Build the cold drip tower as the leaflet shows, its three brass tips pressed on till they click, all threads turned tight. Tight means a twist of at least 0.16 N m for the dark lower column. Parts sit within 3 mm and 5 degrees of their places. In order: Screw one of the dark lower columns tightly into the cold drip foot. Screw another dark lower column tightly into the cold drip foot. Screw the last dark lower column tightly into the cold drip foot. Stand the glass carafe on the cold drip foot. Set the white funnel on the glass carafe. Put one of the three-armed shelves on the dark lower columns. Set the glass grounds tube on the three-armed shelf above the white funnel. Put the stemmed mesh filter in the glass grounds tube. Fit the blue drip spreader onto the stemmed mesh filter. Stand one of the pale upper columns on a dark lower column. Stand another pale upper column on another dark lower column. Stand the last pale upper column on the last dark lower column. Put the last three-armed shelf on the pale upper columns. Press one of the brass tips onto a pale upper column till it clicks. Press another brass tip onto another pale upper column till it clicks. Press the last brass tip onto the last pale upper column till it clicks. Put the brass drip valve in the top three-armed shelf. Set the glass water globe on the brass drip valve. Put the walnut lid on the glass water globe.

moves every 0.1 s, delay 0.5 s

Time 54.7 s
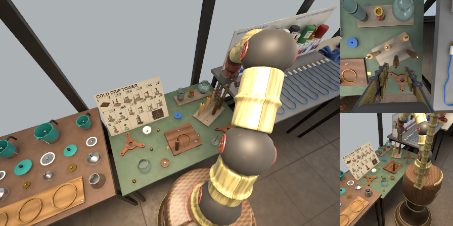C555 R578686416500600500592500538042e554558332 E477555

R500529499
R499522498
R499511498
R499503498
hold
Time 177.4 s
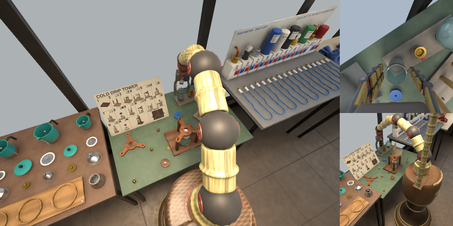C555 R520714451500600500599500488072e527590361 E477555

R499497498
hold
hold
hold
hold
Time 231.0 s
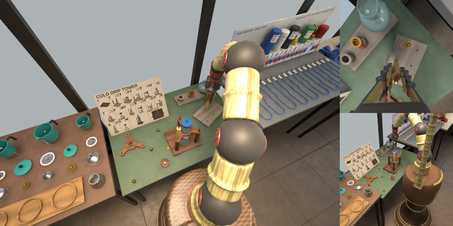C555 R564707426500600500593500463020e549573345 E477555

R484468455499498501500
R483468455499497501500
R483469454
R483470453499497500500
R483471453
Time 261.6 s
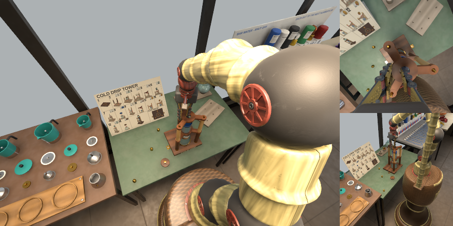C555 R515664366501600500599499488023e532536281 E477555

R498486500
R493475503500499501500
R478474512500498501500
R463488520500496500500
R453506526500495500500
R453521526499495500500
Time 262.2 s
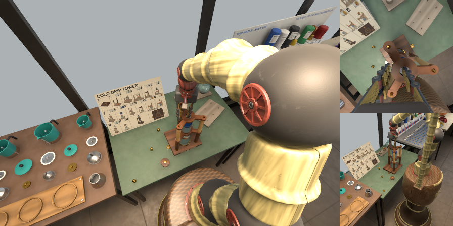C555 R515664366501600500599499488033e532536281 E477555

R459534521500496501500
R465542517501497501500
R473548513501497501500
R478552511500497501500
R483556509
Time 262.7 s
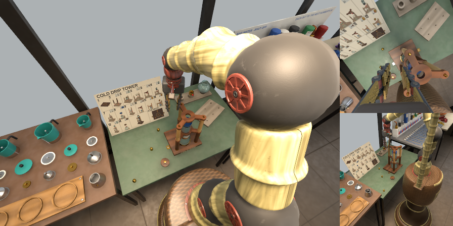C555 R500659375501600500600499494033e529536287 E477555

R486558507501498501500
R490558505
R493558503
R496559502
R497558501501499501500
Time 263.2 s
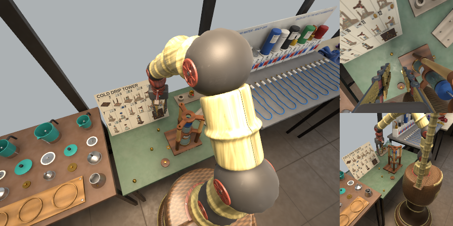C555 R484682383501600499600499499033e518545307 E477555

R499552500
R500542499
R502524499
R502509499
hold
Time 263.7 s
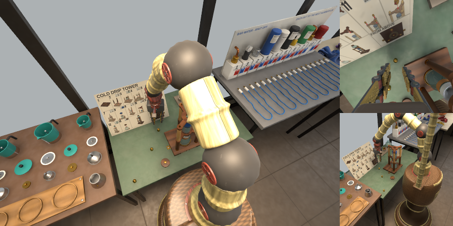C555 R479711386501600500600499500033e508559324 E477555

hold
hold
hold
hold
hold
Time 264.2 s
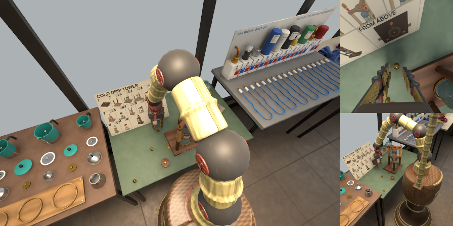C555 R479726385500600500600500501033e504570332 E477555

R501510499
R501520499
R501526499
R501521501
R501512499
hold
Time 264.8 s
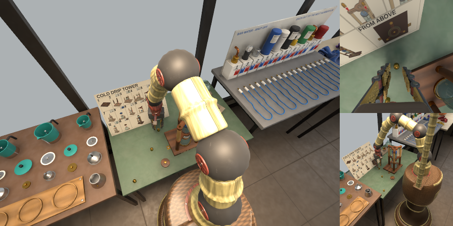C555 R479726386500600500600500501033e504570332 E477555

R501498499
hold
hold
R501498500500500501467
hold
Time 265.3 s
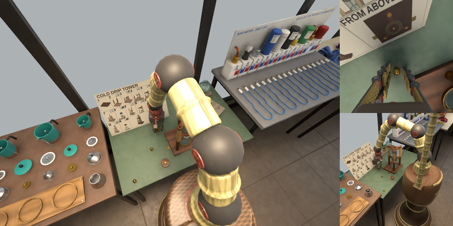C555 R479737385500600500600500501033e502577337 E477555

hold
hold
hold
hold
hold
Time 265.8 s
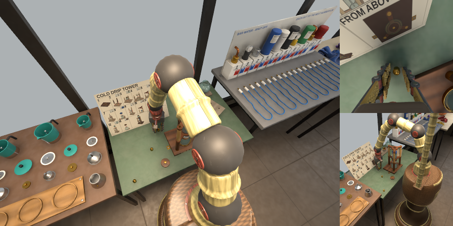C555 R479737386500600500600500501033e502577337 E477555

hold
hold
hold
hold
hold
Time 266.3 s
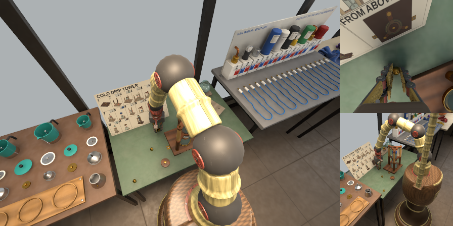C555 R479737385499600500600501501018e502577337 E477555

R501485500
R501469500
R502452500500501500500
R504444498499502499500
R505439500499504500500
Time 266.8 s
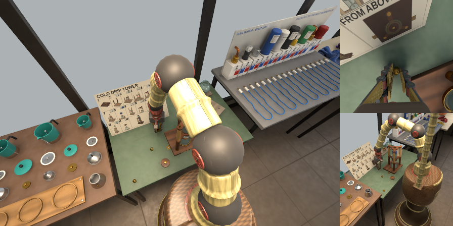C555 R479737385500600500600500501018e502577337 E477555

R506439500499505500500
R508439500499506500500
R510439500500507499500
R513439499500510499500
R515440499499512500500
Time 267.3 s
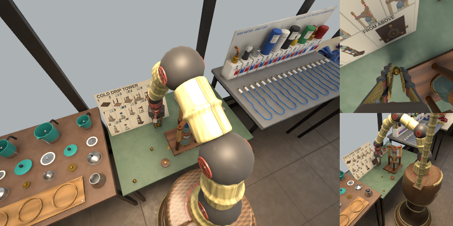C555 R479718385500600501600500499018e506566329 E477555

R519441498499515500500
R523443499499519500500
R529445498499524499500
R534449497499528499500
R542456497500534499500
